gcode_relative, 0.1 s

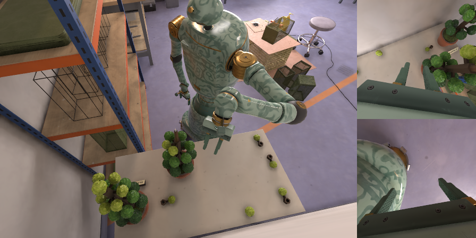R 27 -284 341, 0 1 -100, -1 -100 -1, 110. L 495 419 1055, 48 19 -85, 37 -93 0, 35. Base. Camera 760 583 1715, -33 -45 -83, -76 65 -5

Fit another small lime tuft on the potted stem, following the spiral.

T2 G91 G1 X-11.4 Y18.7 Z-11.5 A0.2 B-0.5 C3.8 S35.4
